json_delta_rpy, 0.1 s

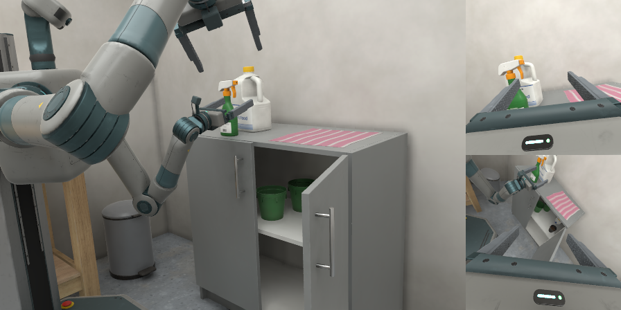R 563 -215 1107, 23 74 -64, 96 -4 29, 128. L 574 379 947, 65 71 26, 74 -67 -3, 128. Camera 573 -1174 1084, -1 98 -21, 100 0 -6

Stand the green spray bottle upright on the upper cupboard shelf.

{"left": {"position": {"x": -6.4, "y": 6.2, "z": -6.3}, "rotation": {"roll": -2.3, "pitch": 1.3, "yaw": 2.4}}}
